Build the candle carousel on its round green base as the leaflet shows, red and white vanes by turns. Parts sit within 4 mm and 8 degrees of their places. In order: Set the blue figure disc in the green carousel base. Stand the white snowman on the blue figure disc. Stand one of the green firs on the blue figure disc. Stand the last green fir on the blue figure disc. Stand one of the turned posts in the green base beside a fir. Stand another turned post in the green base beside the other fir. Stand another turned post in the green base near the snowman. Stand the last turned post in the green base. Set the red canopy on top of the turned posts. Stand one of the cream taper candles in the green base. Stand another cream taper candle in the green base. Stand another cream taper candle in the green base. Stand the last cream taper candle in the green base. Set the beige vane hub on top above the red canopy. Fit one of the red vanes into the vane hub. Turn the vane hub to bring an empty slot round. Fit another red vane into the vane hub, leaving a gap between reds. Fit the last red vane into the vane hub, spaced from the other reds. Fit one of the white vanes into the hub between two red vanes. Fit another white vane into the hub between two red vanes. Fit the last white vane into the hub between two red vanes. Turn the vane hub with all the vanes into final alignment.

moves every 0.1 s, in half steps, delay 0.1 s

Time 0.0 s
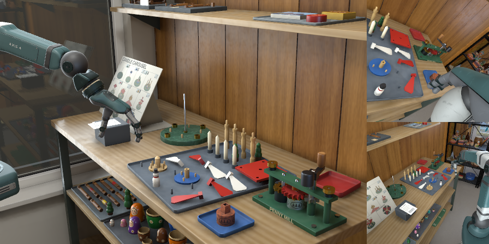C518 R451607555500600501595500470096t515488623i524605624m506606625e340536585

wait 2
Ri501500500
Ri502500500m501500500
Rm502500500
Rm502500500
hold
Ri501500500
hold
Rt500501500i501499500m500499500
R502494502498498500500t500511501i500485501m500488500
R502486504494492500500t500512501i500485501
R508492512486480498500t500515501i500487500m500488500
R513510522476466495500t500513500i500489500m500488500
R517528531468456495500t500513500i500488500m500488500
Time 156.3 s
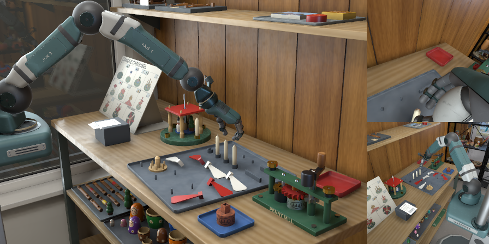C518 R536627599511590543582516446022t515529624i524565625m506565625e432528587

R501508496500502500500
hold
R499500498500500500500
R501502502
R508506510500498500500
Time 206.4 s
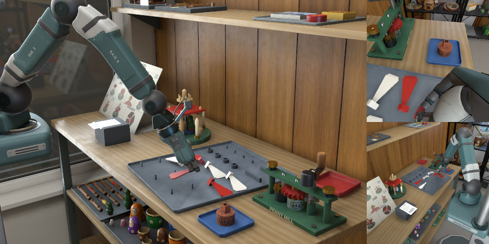C518 R505634569532579553533543416001t515535624i516556625m506544564e419516576

R498456631487452494500
R496458630487452494500
R498458631487452492500
R498458631489452491500
R497456633489452491500
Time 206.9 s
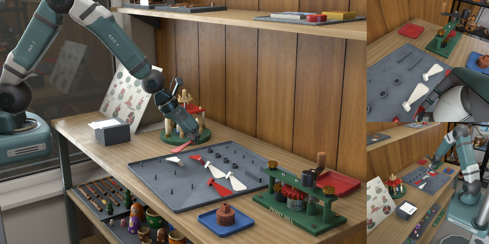C518 R504623601514584553569530434001t515535624i516556625m506545563e412510588

R495456632489454491500
R496456632489454491500
R497458633488454489500
R495458634488454489500
R495456632490456489500
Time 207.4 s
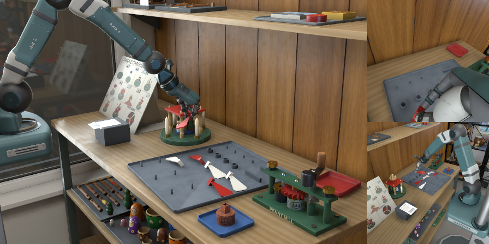C518 R503613634500589546592517466001t515535624i516556625m506545563e407509597

R495456632489456487500
R495456632489456487500
R493458633491458486500
R493460628491460486500
R492470612492466488500
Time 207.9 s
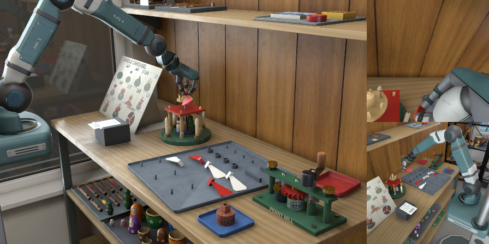C518 R501602666495593536600504502001t515535624i516556625m506545563e406510607

R494484590494472489500
R495508556498484492500
R497522524
R498520507
hold
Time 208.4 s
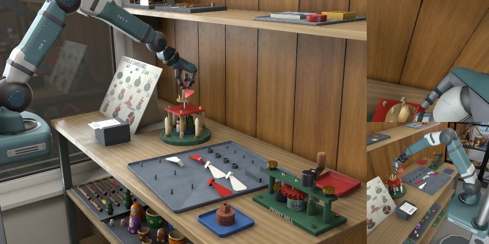C518 R500603678496594533599499515001t515535624i516556625m506545563e409513612

hold
R500500500500500500500
hold
R501508497497496499500
R503514497494494500500
R503518497
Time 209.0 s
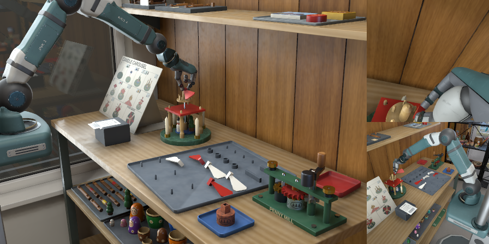C518 R500604678496595530598499518001t515535624i516556625m506545563e409514612

R501516497
hold
hold
R500500500
hold
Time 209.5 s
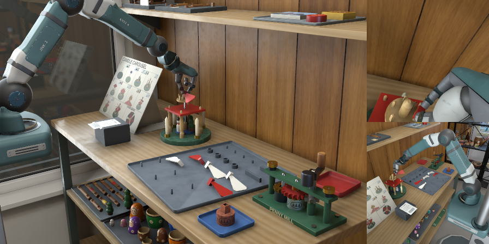C518 R501607678495595530598499518001t515535624i516556625m506545563e410515613

hold
R500506500
R500514500
R500520500
R500520500
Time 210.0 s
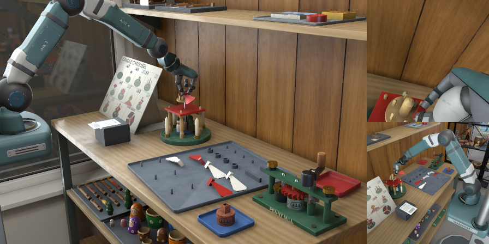C518 R501609678495595530598499518001t515535624i516556625m506545563e411515613

hold
hold
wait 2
Rt501507498i501494498
Rt499500500i500499500
Rt500498500i500502500
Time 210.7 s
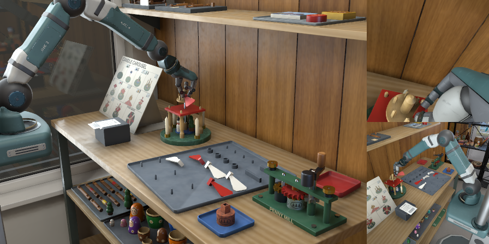C518 R500610678495595530598499518003t516534625i516557626m506545563e411516614

Rt500496500i500504500
Rt500496500i499504500
hold
Rt500499500i499503500m500500502
Ri500503500m500499507
Rm500499505
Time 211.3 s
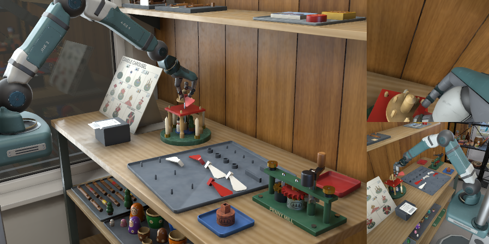C518 R500610678495595530598499518009t515530624i515562625m506545563e412516614

Rm500499508
R500498500
Rm500500505
R500490500
R500474500m500500502
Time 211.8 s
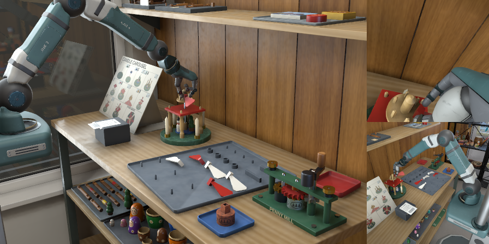C518 R500610678495595530598499518009t515530624i515564626m506543573e411515613

R499466503496492495500t500497500i500503500
R497468505490480489500
R497476509481468481500
R496488514475458475500
R492496515471452469500t500499500
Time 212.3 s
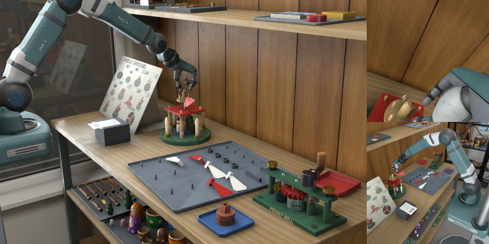C518 R500603679501598520594492534013t515527624i516567626m506543574e408513613

R490498516469450468500
R490498516468450466500
R490500516468450466500
R490500514468452466500
R490500514467452464500
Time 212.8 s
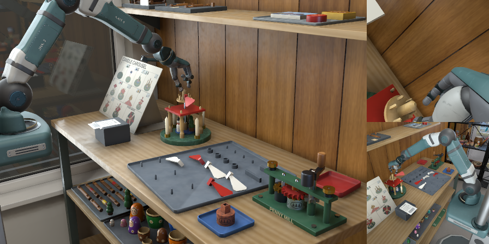C518 R499603682527596498565484575014t515526624i516567626m506543574e406513614

R490500514467452464500
R490502514467454462500
R491504511469458464500
R490506509471462468500
R494514506477472476500
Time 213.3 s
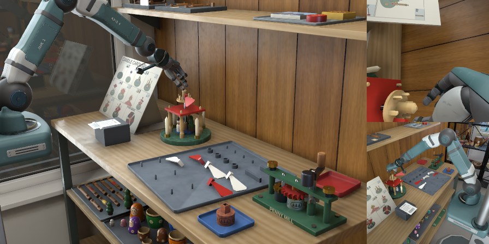C518 R498603685559580489525495597014t515526624i516567626m506543574e404512616

R497528503
R500530500t500505500i500495500
hold
R500504500t500505500i500494500
Rt500505500i500494500
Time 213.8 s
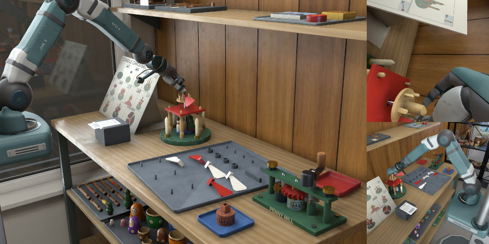C518 R498607685566574489516500599008t515530624i516563626m506543574e406514617

Rt500502500i500496500
Rt500504499i500496499m500500499
Rt501505498i501495498m500500497
Rt500508498i501493498
Ri501492498m500500497
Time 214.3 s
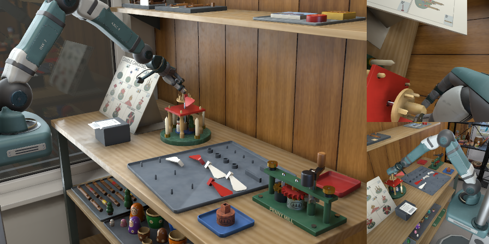C518 R498607685566574489516500599006t515531624i515560626m506544573e406514617

Rm500500497
Rm500500497
hold
Rt501507498m500500497
R500498500501502504500
R502498499504508511500
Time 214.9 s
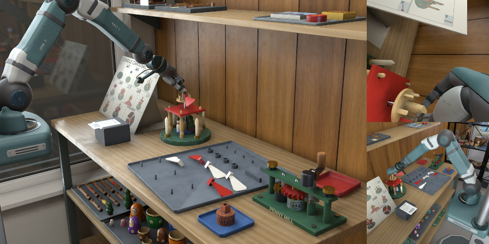C518 R498607685566575489517500599005t515532625i515560626m507544568e406514617

R506496500507518523500
R506496500509526535500
R509496501511534541500
R508496499515538539500
R508496499518542536500
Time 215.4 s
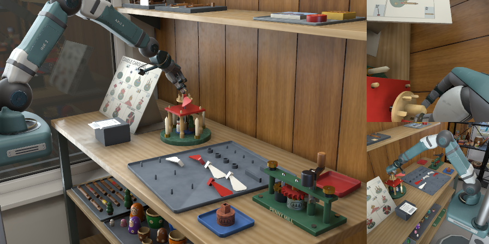C518 R498607685541590484537499593005t515532624i515560626m507544567e409516618

R508496498519542534500
R508498498520544529500
R506500498523544526500
R505498496524546524500
R504498494524546524500
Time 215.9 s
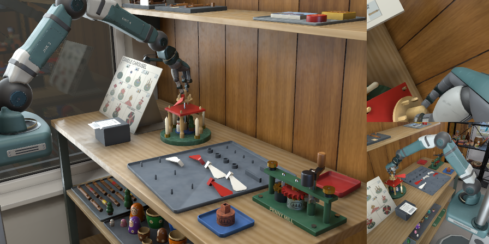C518 R499607685510599492570499571005t515532624i515560626m507544567e412518618

R504500494526546521500
R503500495529546518500
R502500493530546515500
R501500491532544513500
R501502491533544510500
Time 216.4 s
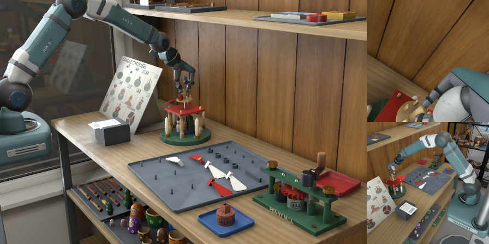C518 R499607685494598517593499536005t515532624i515560626m507544567e411517616

R499502492537542509500
R500502494533536506500
R499502496527528504500
R499502496518518503500
hold
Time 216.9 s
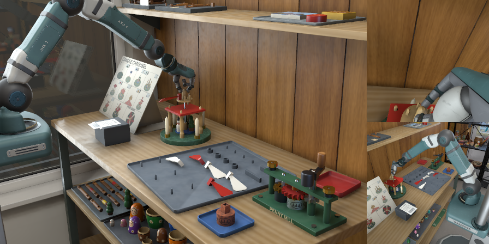C518 R499607684498589545600500505005t515532624i515560626m507544567e409515614

hold
hold
Rt501505499i501494498
Rt500502500i500498500
Rt500499500i500501500
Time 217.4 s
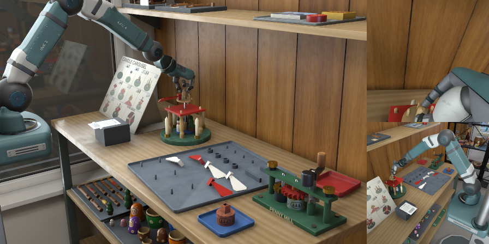C518 R499607684498588547600500503006t515531625i515560626m507544567e409515614

Rt500497500i500503500
Rt500495500i499505500
Rt500493499i499508499m500500502
Rt500497499i499506499m500501504
Ri500503500
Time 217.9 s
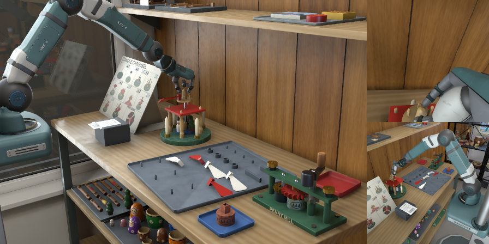C518 R499607684498588547600500503015t515525624i515566626m507544568e409515614

Rt500501500m499501503
R500498500i500499500
R500496500m500500502
R500482500
R501468497t500503500i500497500m500499503
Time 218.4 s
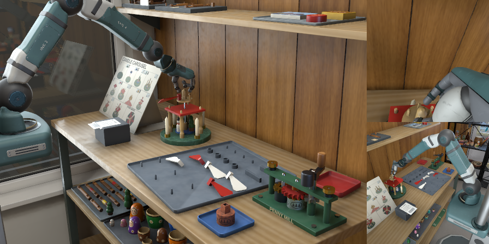C518 R499606684498588547600500503016t515526624i515568626m506545572e409514614

R503462484496498499500i501495499m500499501
R506472467487496500500i500497500m500499502
R513496437479490500500t500503499i500496499m500499500
R521522409471486501500t500499500i500501500m500500501
R526538393465484503500t500503499i500497499m500500499
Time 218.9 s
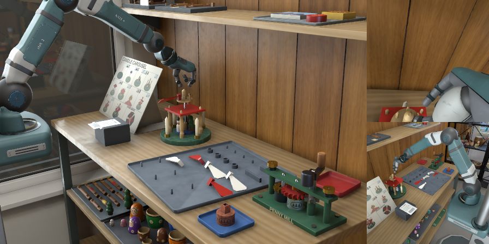C518 R501601675497593537600500508009t515529624i515563625m506543574e408512609

R526542386465482503500t500499501i500502501m500501500
R526542384466480505500
R527542382466480507500m500500501
R529542381470480510500
R529544381470480510500
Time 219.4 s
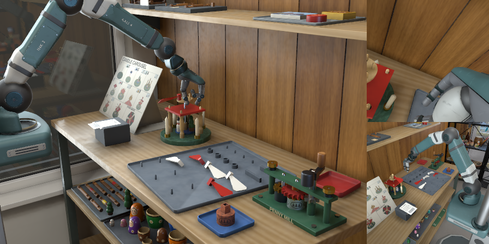C518 R507612644489599506597509523011t515529625i515565626m507544574e415515603

R527544382472478511500
R527544382475478512500
R527544382475478514500
R526544380478476516500
R526544380480474517500
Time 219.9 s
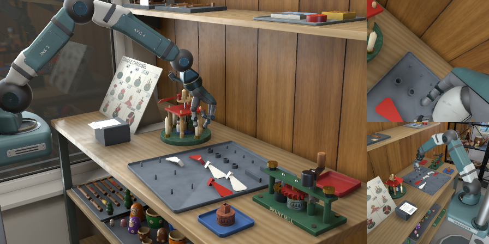C518 R513624613479596480589527538011t515528625i515565626m507543574e426522595

R526544380482474516500
R527544382485474518500
R525544383487474519500
R524544387491474518500
R520546399492478515500
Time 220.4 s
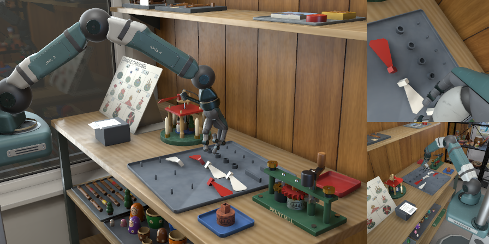C518 R520635582471588461572547552011t515528625i515565626m507543574e439537584

R514544434497484509500
R507538468497492505500
R501520491
hold
R500500500
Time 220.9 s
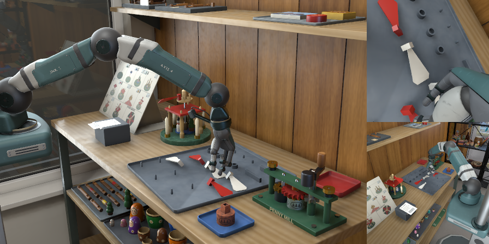C518 R522644570470584456563553557011t515528625i515565626m507543574e443545580

hold
R500502500
R496512499
R489522499
R485528499
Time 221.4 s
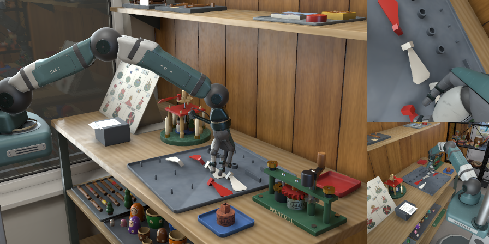C518 R522646570470585456564552557011t515528625i515565626m507543574e443545580

R486526496500502500500
R491518497
hold
hold
Rt500506500i500493500
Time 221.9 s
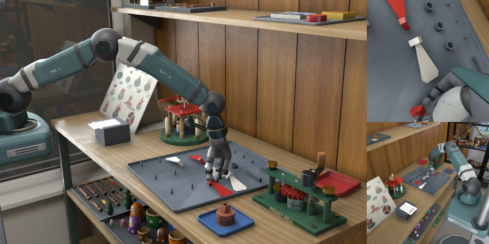C518 R519650570469585456564552556011t515528625i515565626m507543574e443546580

hold
Rt500506500i501493500
Rt500505500i501493500
Rt500503500
Rt501505498i501493497m500500499
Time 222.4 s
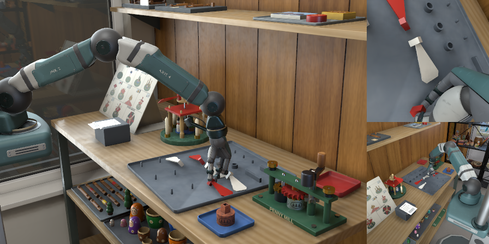C518 R519650570469585456564552556002t515534625i516558627m507543574e443546580

Rt501510496i502489495m500500497
Rt501515495i502487494
Rm500500497
Rm500500497
Rm500500497
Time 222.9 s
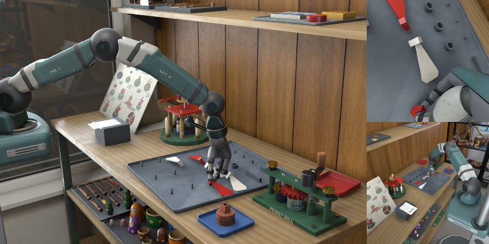C518 R519650570469585456564552556000t515535624i516556625m507544571e443546580

Rm500500497
hold
R500496500m500500497
R500484500
R498468507
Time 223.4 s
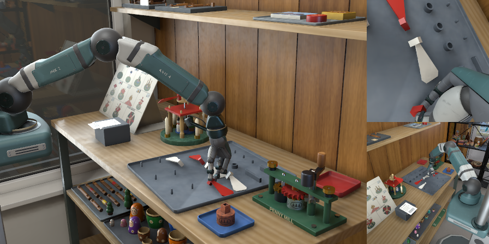C518 R519649570469585456564552556000t515535624i516556625m507544566e443545580

R494454533501496496500t502513496m500500497
R489446564501494489500
R486446593502490487500
R482450607501490485500m500501498
R481452616503488484500
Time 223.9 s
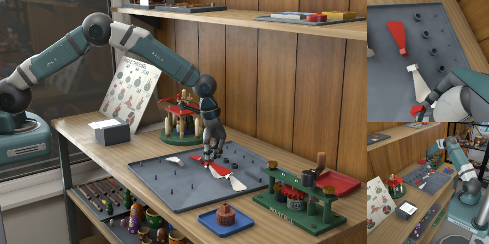C518 R517636587480587455565546561000t515535624i516556625m507544563e435532588

R481452617503488484500
R481452617506488485500
R481454617506488485500
R481454617508488485500
R480452618508488485500
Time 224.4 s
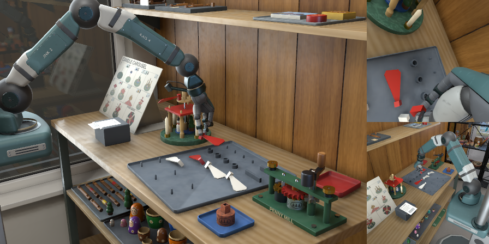C518 R513624617498591458563534570001t515535624i516556625m507545562e424521599

R480452618508488487500
R481454617510488486500
R481454618510488486500
R480454618512488486500
R480454618513488487500
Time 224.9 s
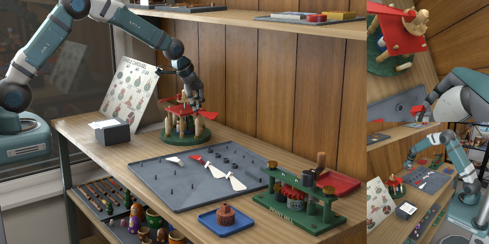C518 R509612647514593467559520579001t515535624i516556625m507545562e416516608

R481454617513490489500
R481452617513490489500t502514495
R480456614513490489500
R483468598511490490500
R487486576510494492500
